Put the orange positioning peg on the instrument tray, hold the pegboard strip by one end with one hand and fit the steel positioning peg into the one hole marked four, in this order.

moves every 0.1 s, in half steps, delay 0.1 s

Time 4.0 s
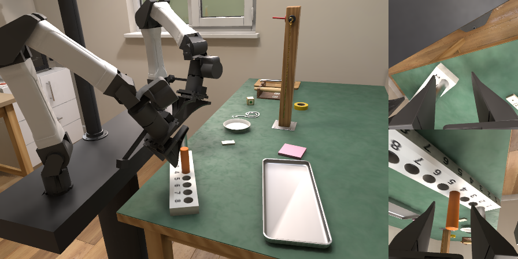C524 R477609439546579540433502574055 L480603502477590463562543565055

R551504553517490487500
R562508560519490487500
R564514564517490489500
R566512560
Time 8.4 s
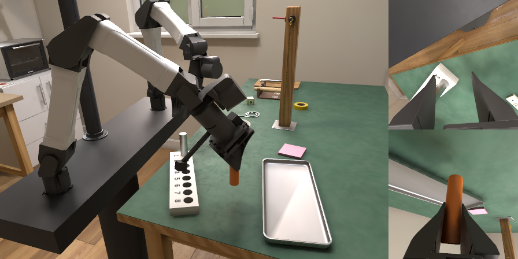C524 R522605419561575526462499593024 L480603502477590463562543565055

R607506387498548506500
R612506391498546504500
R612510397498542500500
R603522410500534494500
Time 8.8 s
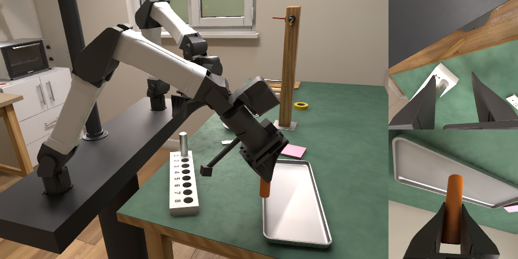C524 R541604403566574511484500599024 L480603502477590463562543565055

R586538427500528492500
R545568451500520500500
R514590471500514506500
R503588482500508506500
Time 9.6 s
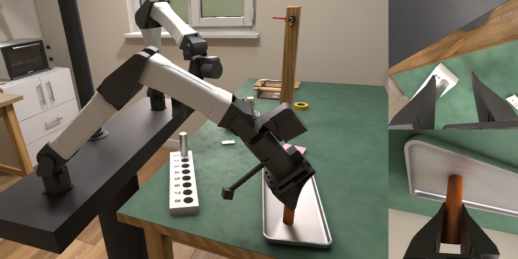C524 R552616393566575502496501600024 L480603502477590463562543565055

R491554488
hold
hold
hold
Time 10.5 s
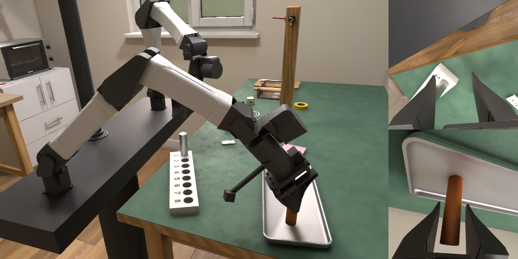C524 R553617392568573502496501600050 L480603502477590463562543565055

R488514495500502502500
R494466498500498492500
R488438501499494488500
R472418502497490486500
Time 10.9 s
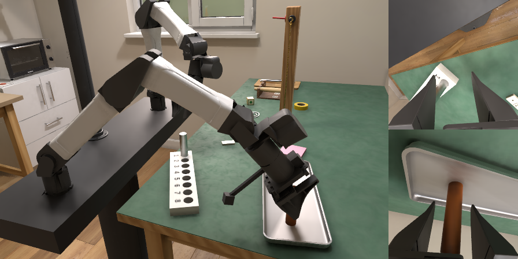C524 R552619392567574502496500600055 L480603502477590463562543565055

R458400503497484486500
R442400505497476490500
R432420510498468494500
R425450517496458500500
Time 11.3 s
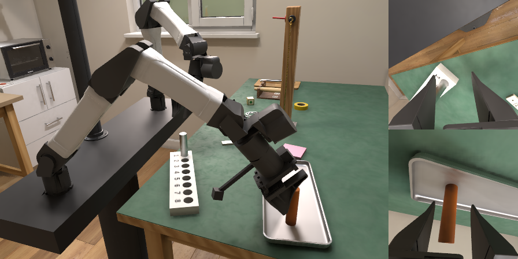C524 R545613393567574505493501600055 L480603502477590463562543565055

R417482523496448506500
R416502529496440508500
R418508531496436508500
R420504533496434506500
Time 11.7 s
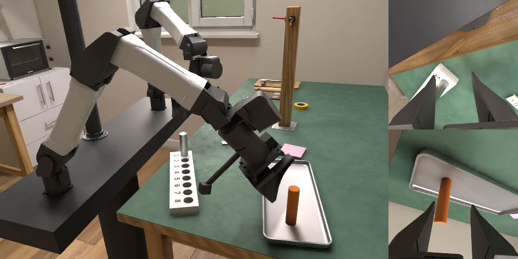C524 R537608395565575514476503597055 L480603502477590463563543565055

R422496533496432504500
R426490534496430502500
R426488534496430502500
R424490535498430502500 L506504502498504492500
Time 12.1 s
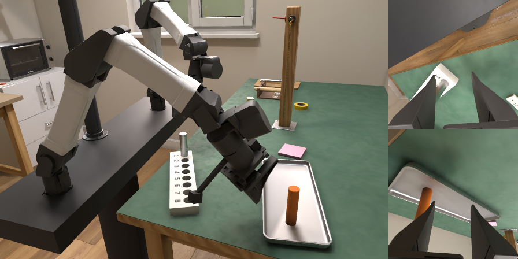C524 R527611399556578529451503587055 L480603502477590463563543565055

R420492535498432504500 L514504495497506488500
R418494533498432504500 L523504485497510482500
R418494535498432504500 L529506476499516476500
R420494541498430504500 L528508466498526470500
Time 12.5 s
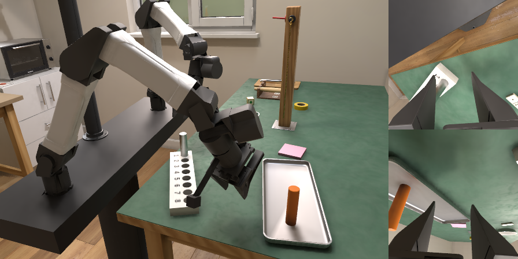C524 R519612402544580541428503570055 L480603502478590463563542565055

R422494543498430504500 L527510456498534464500
R420496543498430504500 L529514446497540458500
R418496537498428504500 L528516440497544454500
R416496531494428504500 L528518438497546452500
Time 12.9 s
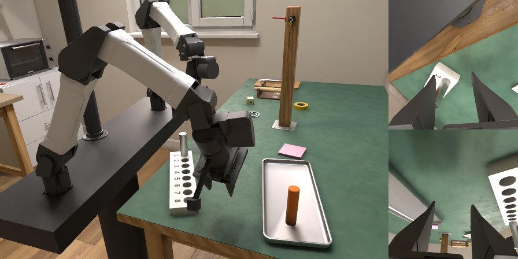C524 R510613406528582550412502547055 L481605498483592466575535557055

R416498529494430504500 L528518438497546452500
R418498529494432504500 L528516436497548454500
R423496527494436504500 L524514438497544456500
R433494524494442504500 L520512441498542460500
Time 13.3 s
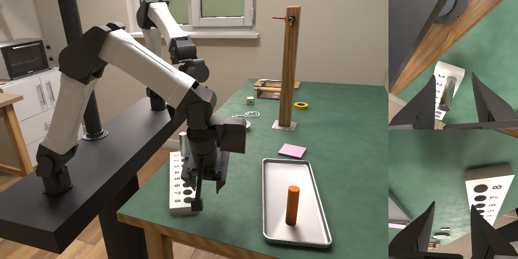C524 R501615409511584554402500520055 L481608492492595469590520539055

R445492519494452502500 L519508449496534466500
R457492515494462500500 L515506457496528474500
R465492510496472500500 L516504465497520480500
hold
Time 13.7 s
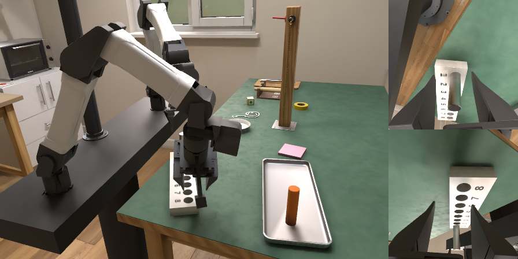C524 R494616413497584554400498498055 L481610486499595470597508523055

hold
R488488501
hold
R496492500496498496475 L513498475496500492500
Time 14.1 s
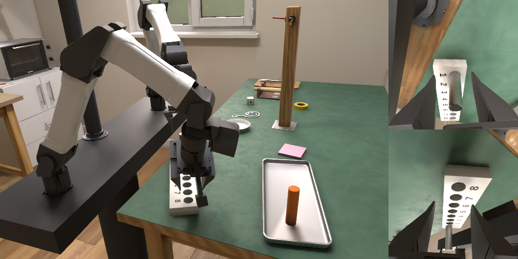C524 R492616413494584553400498492055 L481611485501595470598504519055

R510502497494502492500 L512500467494496494500
R518510497491504488500 L513508455492494494500
R524516495489504485500 L513520443492492494500
R524522495487504483500 L514532435
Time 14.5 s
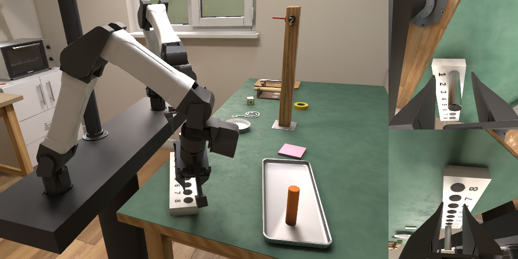C524 R492616413494584553400498492030 L482611485502595470598504519055

R518528495487504485500 L514542431494494494500
R512534495 L514546431496494494500
R506540496490502493500 L516542433
R502542496492502496500 L516536437496496494500
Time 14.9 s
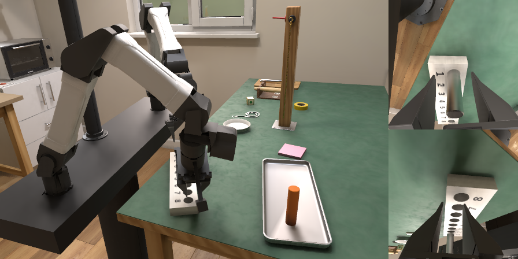C524 R493621413498586550400502494030 L482617479503595470598503521055

R500540498494502498500 L515528443
R498540500 L513520451
R492542502 L512514459
R490540505498500504500 L510508467
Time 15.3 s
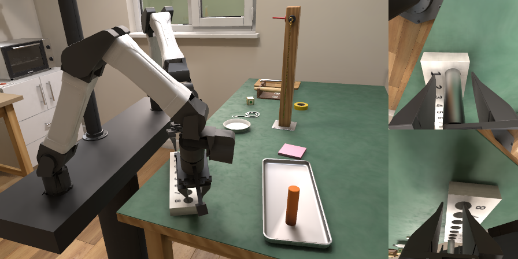C524 R494625413501587548400505494030 L484622473504596471598503521055

R488536505 L508504473
R490530505498500506500
hold
hold
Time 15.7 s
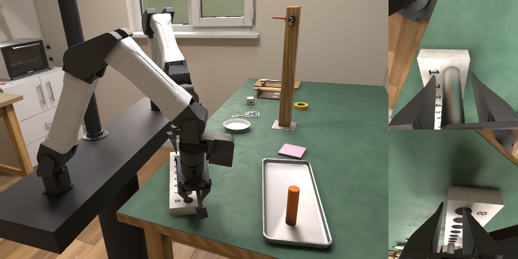C524 R494627413502587549400505494030 L484623471504595470598503521055

hold
L505502482
R490516499498500504485 L503502486498498498460
R492510498 L502500494500500498460
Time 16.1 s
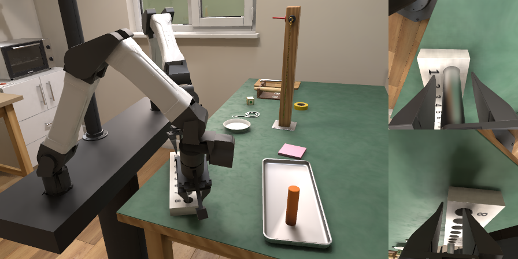C524 R494628413501587549400505494030 L484623471504595470598503521055

R494508496498500502500 L502500498500500500460
L502500500500500498475
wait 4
L507476488494500496500
L511454479490500495500
L511444479
L509438479
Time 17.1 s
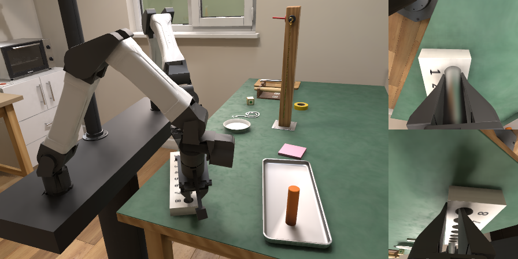C524 R494627414502587549400505495017 L484623471504595470598503521025

L509426479
L507416478
L506410470486498495500
L507410455482496493500
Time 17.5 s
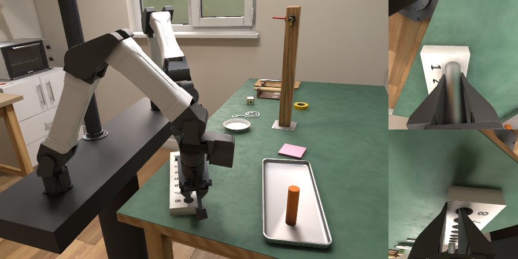C524 R494627414502587549400505495017 L484620471504595470598503521025

L514422431477496491500
L520438407471496490500
L523446386467496488500
L525456376465496488500
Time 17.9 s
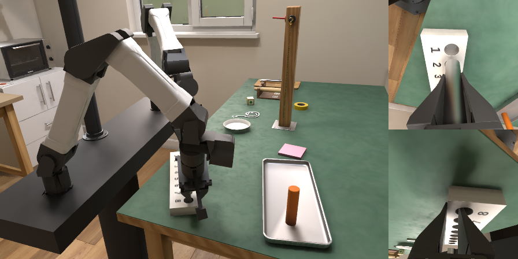C524 R494627414502587549400505495017 L485612466505594465598502521025

L524470368465496488500
L522478366465496488500
L519480375465496490500
L513482385467496490500
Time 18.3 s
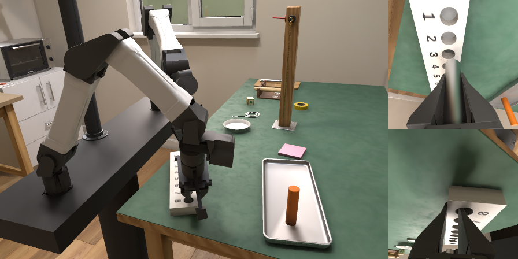C524 R494627414502587549400505495017 L487611453508590457598502521025

L507494411473496492500
L502506440482496493500
L498512460488498495500
L498510472492498496500
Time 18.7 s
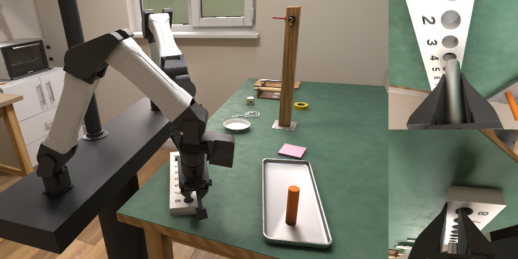C524 R494627414502587549400505495017 L486614446509587452598501521025

L499506478
hold
hold
hold
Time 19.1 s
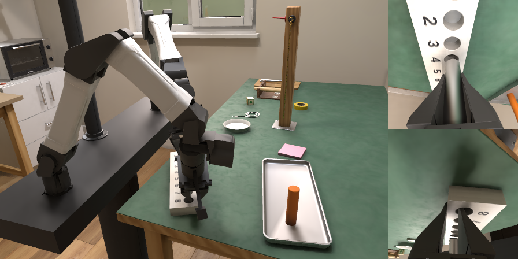C524 R494627414502587549400505495017 L486615446509587452598501521025

L503500478
L503502476490498495500
L503506476
L501506478
L501492478486498493500
L503474480484498493500
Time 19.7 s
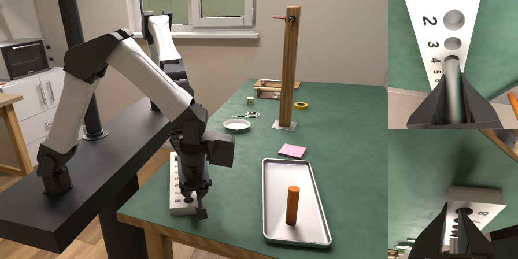C524 R494627414502587549400505495017 L486616445509587452598501521025

L503472482
L503472486488498495500
L503478484494498496500
L503486484500498500500
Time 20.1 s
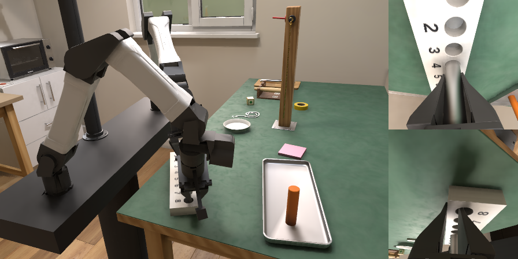C524 R494627414502587549400505495017 L485618446510587452598500521025

L503490484504498500500
L503490482508498502500
L503490482510498501500
L503490484510498501500
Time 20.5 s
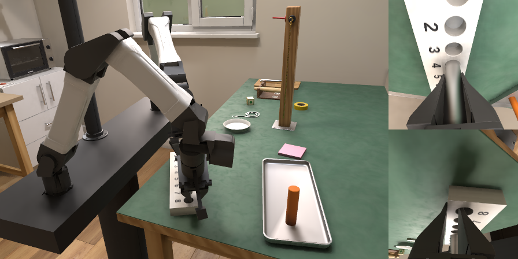C524 R494627414502587550400505495017 L485618446509589455598501521025

L503488484508498502500
L503486486508498502500
L503486486508498502500
L503488486510498501500
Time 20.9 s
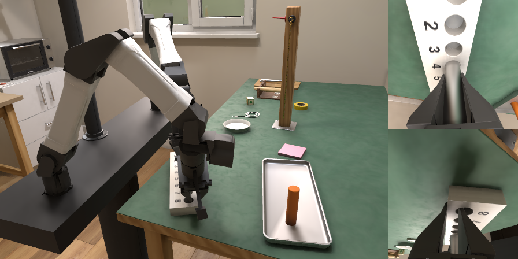C524 R494627414502587550400505495017 L485619445507591460598501521025

L503488486510498501500
L503488488510498501500
L503488488510498501500
L503488486508498500500
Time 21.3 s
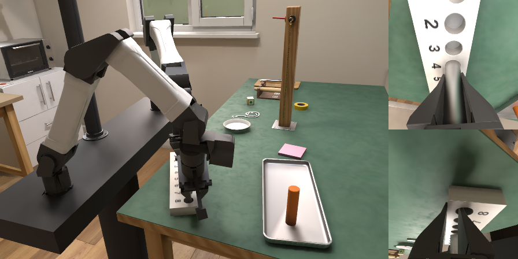C524 R494627414502587550400505495017 L485619445506593465598502521025

L503488482506498500500
L505490478
L506496470498498498500
L508502465494498496500
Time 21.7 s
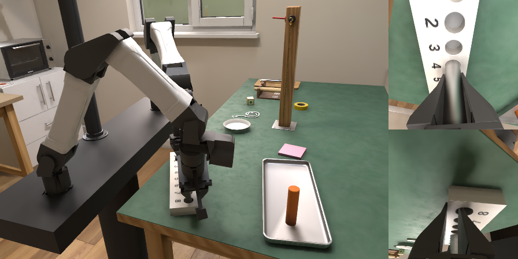C524 R494627414502587550400505495017 L486619445505595469598502521025

L505516476494498496500
L501528490496498496500
L498538500500498498500
L495546510504498500500
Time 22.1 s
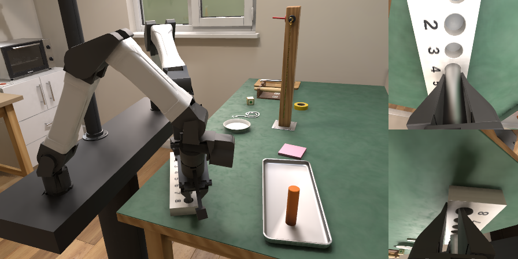C524 R494627414502587550400505495017 L486622445504596471598502521025

L495542512506498500500
hold
hold
L495534512506498500525
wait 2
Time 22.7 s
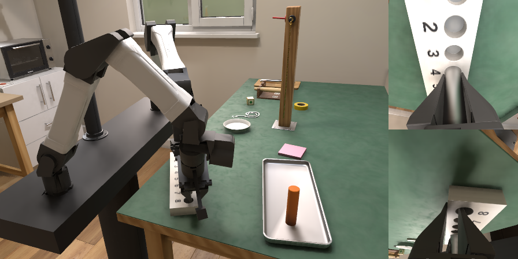C524 R494627414502587550400505495017 L485623445504595471598502521033

hold
L498514504502498498500
L502490502498498496500
L503474510496500496500
L504466526498500498500
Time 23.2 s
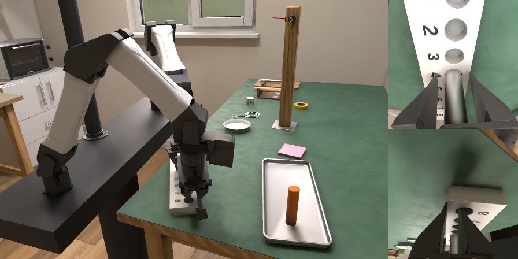C524 R494627414502587550400505495017 L485624446504596471598502521050

L499454544500502500500
L494442562502502502500
L488432573504502502500
L487426579
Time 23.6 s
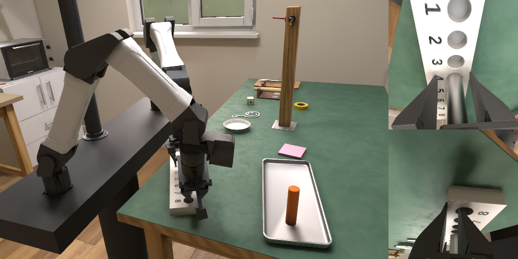C524 R494627414502587550400505495017 L485621450504596472598502521050

L489426577
L488428571502502502500
L491436559500502502500
L493450549
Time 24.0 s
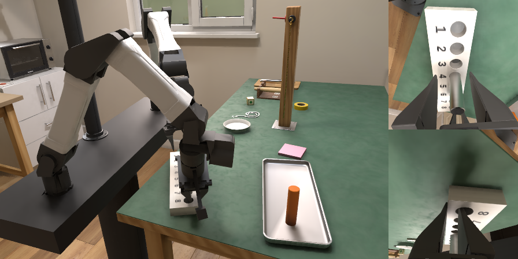C524 R494627414502587550400505495017 L483611459504596472598502521050

L494464538
hold
hold
hold
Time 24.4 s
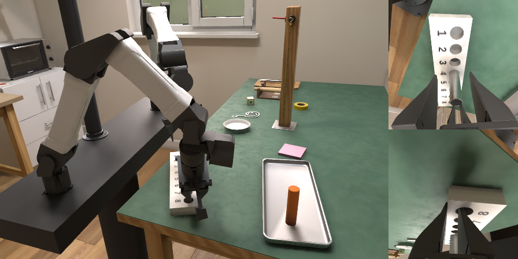C524 R494627414502587550400505495017 L483606462504596471598502522050

hold
R492510494496498502510
hold
hold
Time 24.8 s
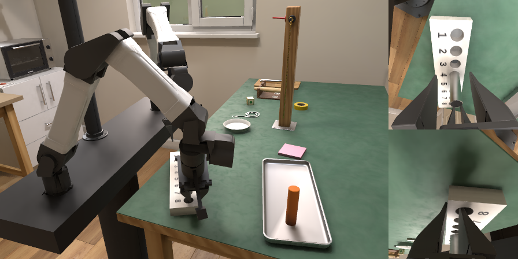C524 R494627414502587549400505495027 L482606463504596472598502521050

hold
R494500494
R499482488498498500500
R499468486
R497458484498498500500
R499444480498498500500
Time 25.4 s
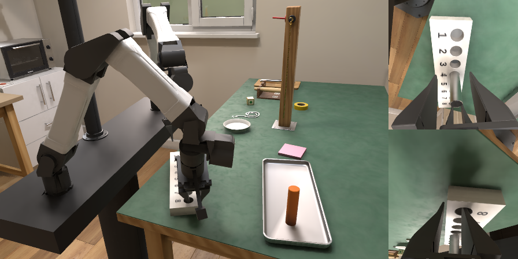C524 R493627413501587549400504495027 L482606463504596472598502521050

R498430474498498498500
R498412466498498498500
R499398456
R505392452498498496500
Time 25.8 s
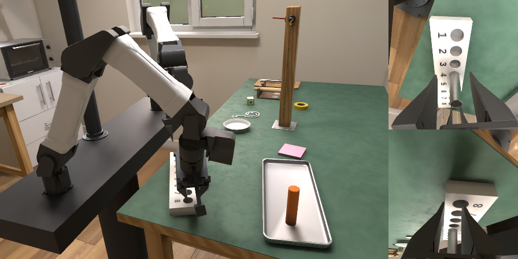C524 R493622411499587550400502495027 L482606463504596472598502521050

R509394449496498494500
R507406453496498494500
R504422464496498494500
R500440474
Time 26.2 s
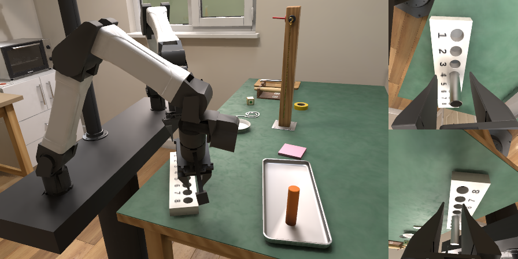C524 R495610405502587549400505496027 L482606463504596472598502521050

R497458482496498496500
hold
hold
hold
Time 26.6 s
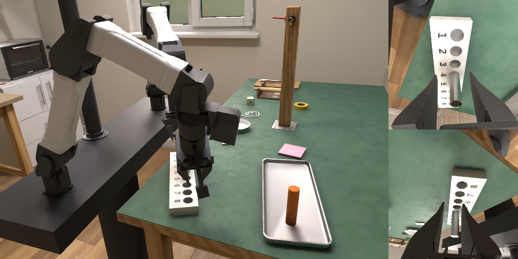C524 R495606403502587550400504496027 L482606463504596472598502521050

R503476490
hold
hold
hold
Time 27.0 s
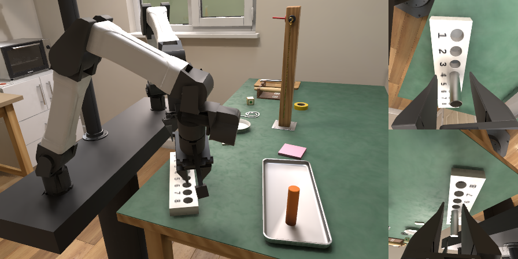C524 R495606403501587550400504496027 L482606463504596472598502521050

hold
hold
hold
hold
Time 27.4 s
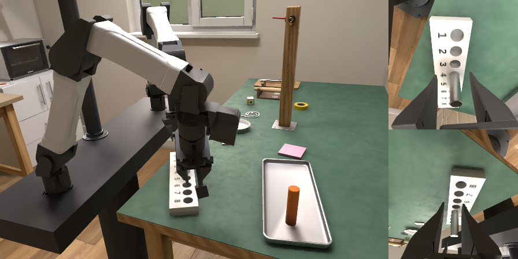C524 R495606403501587550400504496027 L482606463504596472598502521050

done
